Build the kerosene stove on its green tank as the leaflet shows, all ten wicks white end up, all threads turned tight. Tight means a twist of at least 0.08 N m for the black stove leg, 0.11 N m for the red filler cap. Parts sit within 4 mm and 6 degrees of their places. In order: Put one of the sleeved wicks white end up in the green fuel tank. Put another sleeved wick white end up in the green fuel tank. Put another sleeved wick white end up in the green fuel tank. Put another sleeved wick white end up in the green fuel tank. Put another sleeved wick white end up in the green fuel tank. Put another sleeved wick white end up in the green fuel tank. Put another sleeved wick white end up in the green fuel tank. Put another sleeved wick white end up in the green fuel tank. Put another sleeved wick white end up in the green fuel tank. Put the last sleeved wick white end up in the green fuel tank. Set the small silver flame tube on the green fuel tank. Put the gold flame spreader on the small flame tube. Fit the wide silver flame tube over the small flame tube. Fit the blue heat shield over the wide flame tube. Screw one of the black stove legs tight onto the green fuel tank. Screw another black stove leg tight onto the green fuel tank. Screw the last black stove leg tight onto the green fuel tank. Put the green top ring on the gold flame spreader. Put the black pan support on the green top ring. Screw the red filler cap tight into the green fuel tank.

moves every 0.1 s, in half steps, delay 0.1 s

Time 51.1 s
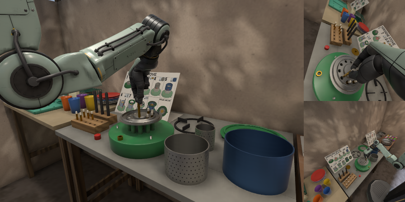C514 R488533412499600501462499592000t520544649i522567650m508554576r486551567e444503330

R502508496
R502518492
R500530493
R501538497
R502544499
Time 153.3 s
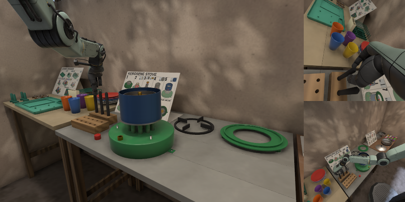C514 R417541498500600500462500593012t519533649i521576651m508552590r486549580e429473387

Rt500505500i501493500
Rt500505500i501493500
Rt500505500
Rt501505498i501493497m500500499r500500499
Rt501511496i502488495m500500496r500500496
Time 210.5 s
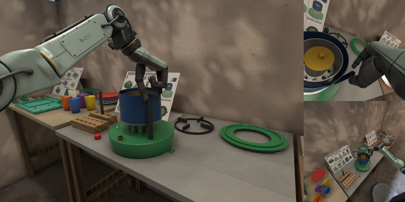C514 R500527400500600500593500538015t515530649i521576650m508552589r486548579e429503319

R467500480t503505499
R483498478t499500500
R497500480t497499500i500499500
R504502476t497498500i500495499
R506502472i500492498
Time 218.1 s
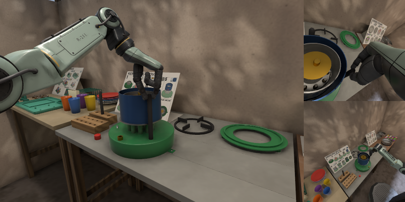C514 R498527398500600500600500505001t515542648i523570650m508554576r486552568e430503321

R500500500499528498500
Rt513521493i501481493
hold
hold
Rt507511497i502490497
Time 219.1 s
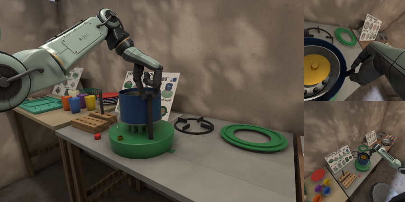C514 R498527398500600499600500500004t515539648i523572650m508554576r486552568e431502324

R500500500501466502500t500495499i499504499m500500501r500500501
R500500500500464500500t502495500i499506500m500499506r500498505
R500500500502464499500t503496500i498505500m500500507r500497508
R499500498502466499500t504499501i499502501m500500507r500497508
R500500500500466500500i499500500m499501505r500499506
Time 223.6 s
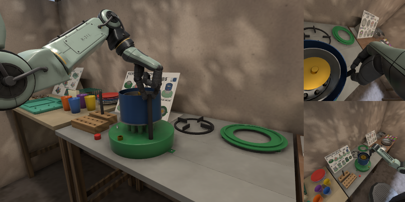C514 R498527398500600500599500490001t512541648i524570650m508554576r486552567e432502326

R499494498t501500500i500501500
R500492500t501499500
R500482500t501495500i500504500m500500501r500500501
R498468501t504491500i498510499m500499506r500498505
R492446512500494500500t505489501i496513500m500500507r500497508
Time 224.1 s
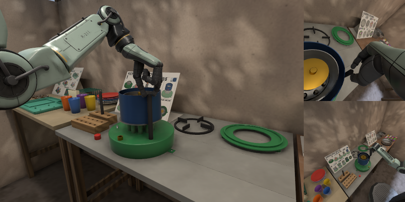C514 R498523398500600499599500490007t513537648i524574650m508554577r486551568e432502327

R481430525500486500500t505490500i496512500m500500507r500497508
R463452547500480500500i498506500m500500507r500499506
R448484567498476501500t502497500i499502500m500499506r500500504
R441506577498474501500m500500503
R440514578501476502500m500500502
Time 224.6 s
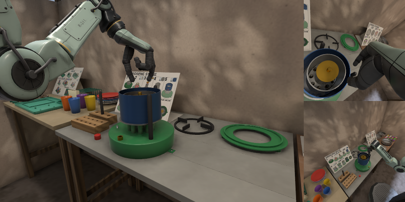C514 R491512407500600499600500504024t518526648i520587650m508553588r486548578e434501335

R440520578501476502500t501500500r500500501
R440520578501476502500
R440522578501476502500
R438522580501476502500
R438520577501476502500
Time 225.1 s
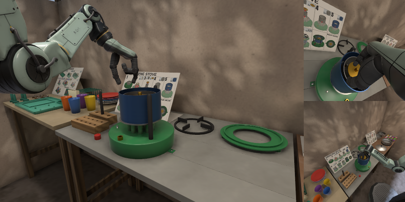C514 R474517429500600499596500526025t519526648i520587650m508553589r486548580e431499343

R440520578503476500500
R440522578504476502500
R440520578502476503500
R440520578501476502500
R440520578503476500500
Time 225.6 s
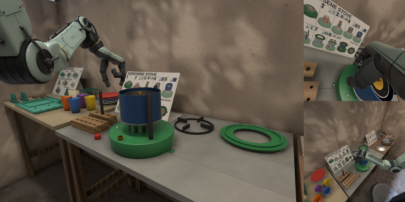C514 R456523453500600498587501549025t519526648i520587650m508553589r486548580e428495353

R438522577503476500500
R438520577503474500500
R441520577501476502500
R441520577502476503500
R441520577504476502500
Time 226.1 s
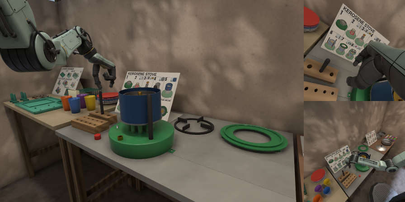C514 R439529475500600498573501568025t519526648i520587650m508553589r486548580e424489366

R445518572503478500500
R460514552503484500500
R475508533504490502500
R490504516
R498502504501498502500
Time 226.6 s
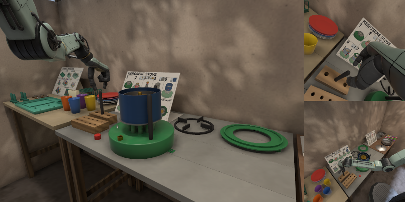C514 R428532489500600499562501578025t519526648i520587650m508553589r486548580e420481377

R502500499
hold
R500504500t500501500i500499500
R500526500t500504500i500496500
R502544499
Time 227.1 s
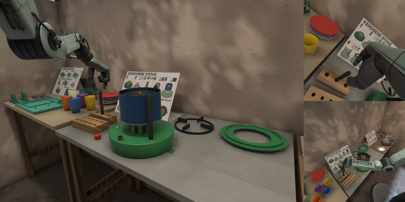C514 R427533490500600500561501579024t519526648i520586650m508553589r486548580e420481377

R502540499502500499500t500504500i500496500
R500526500t500503500i500496500
R499514498t500503500i500496500
Rt500503500i501496500
Rt500504500i501496500
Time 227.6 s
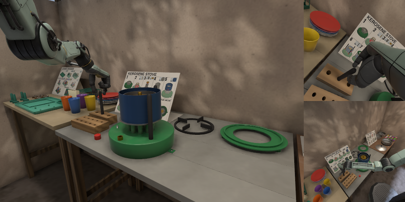C514 R427541490500600500561500579016t520531648i520581650m508553589r486548580e420481377

Rt500504500i501496500
Rt500504500i500496500
Rt500504500i500496500
Ri500496500
Rt499504500i500496500
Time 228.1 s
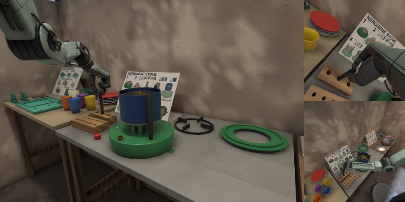C514 R427541489500600500561500579006t520538649i521574650m508553589r486548580e420481377

Rt499504500i500496500
Rt500501500i500499500
Rt501505498i501494498m500500499r500500499
R500498500t501511496i502488496m500499496r500500496
R500484500t501515495i502486495
R500466500m500500496r500500496
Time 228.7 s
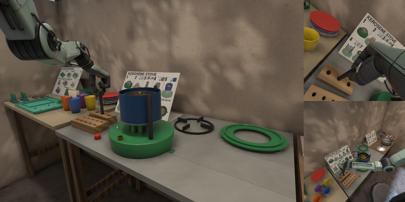C514 R427541489500600500561500579003t520540648i521571650m508552588r486548578e420481377

R502446499i502486495m500500496r500500497
R503436495500498500500t502514496m500500496r500500497
R516446472500488500500m500500496r500501497
R527462448498480501500m500500496r500501497
R538472429498474501500
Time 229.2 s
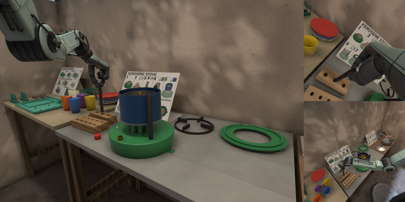C514 R428529488500600501560499580002t520540648i521571650m508552582r486549573e421484374

R547478417500468500500m500500496r500501497
R550482412498464501500
R549482410498462501500
R547482411498464501500m500502499r500501498
R549484410497464500500
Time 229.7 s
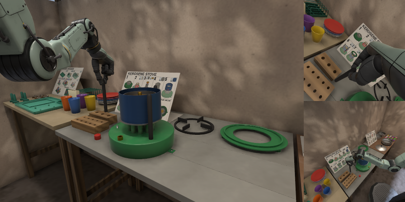C514 R441521465500600501531499595002t520540648i521571650m509552577r486550569e429495354

R550482412497464500500
R550482412498464501500
R549482410498464501500
R549482410497464500500
R543496422497468500500
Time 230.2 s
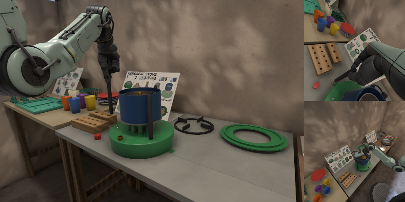C514 R454516440500600501498499600003t520540648i521571650m509554576r486551567e434500338

R532520444498476501500
R520534467498486501500
R508536488
R500526497497500500500
R500510500497500500500
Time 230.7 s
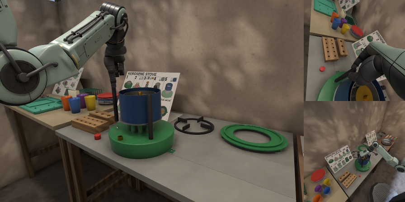C514 R461520427500600501479499598003t520540648i521571650m509554576r486551567e435501330

R500500500
hold
R500500500
R501502502
R502508503
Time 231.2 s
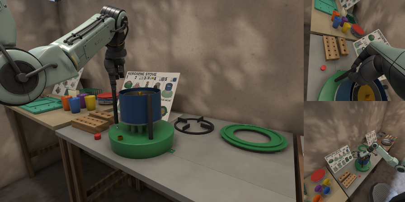C514 R461523427500600500479500598003t520540648i521571650m509554576r486551567e435501330

R502510503
R501510502
R500510500
R500512500
R500508500
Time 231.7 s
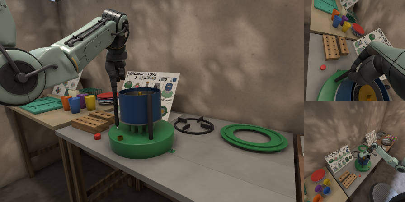C514 R462525427500600500479500598003t520540648i521571650m509554576r486551567e435501330

hold
R500500500
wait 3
R499504498
R499506498
R500506497500502500500
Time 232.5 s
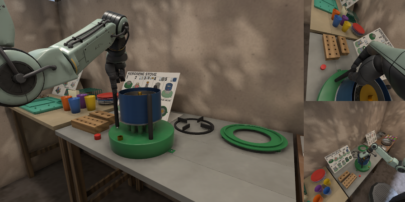C514 R462527427500600500479500598003t520540648i521571650m509554576r486551567e434502329

R500504497502506499500
R500500497502518499500
R500500497500530500500
R500502500500534500500
R500502500500536500500
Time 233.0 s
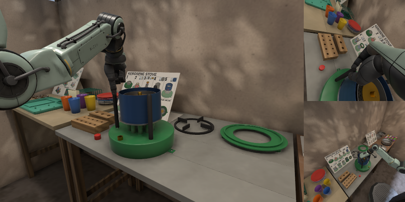C514 R462527427500600500492500600003t520540648i521571650m509554576r486551567e432502326

R502500499500536500500
R500500500500534500500
R500502500500534500500
R502500499500536500500
R500500500499536498500
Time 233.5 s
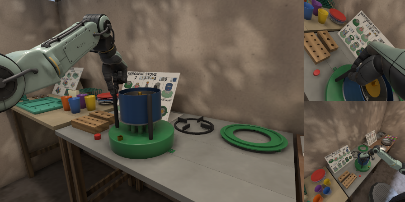C514 R462528427499600500526500597003t520540648i521571650m509554576r486551567e429503322

R500500500500536497500
R500500500502534499500
R500500500500532500500
R502500499500520500500
hold
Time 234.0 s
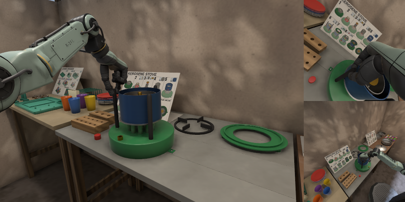C514 R462527427500600501557499582003t520540648i521571650m509554576r486551567e428503322

hold
R500494500t502511497i502490497
R500490500498498501500t501504499i501497499
R501490502500494500500t500499500i500500499
R501492502500488500500i499500500
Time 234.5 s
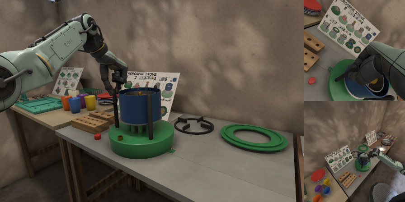C514 R462527427500600500558500581004t520540648i522572650m509554576r486551567e428503322

R499496498500476500500i499501500
R499500498500466500500t500500499i500501500
R500500500500464500500t500498500i500502500
R497500500500464500500t500498500
R482500486500462500500
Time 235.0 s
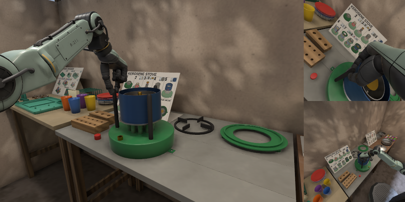C514 R462526427500600500537500593007t520538648i521574650m509554576r486551567e429503322

R470500475500464500500i500502500m500498504r500498505
R485500481501478502500r500498506
R509502493i500497499m500498504
R523502497498500501500m500500503
R529502498i499496499
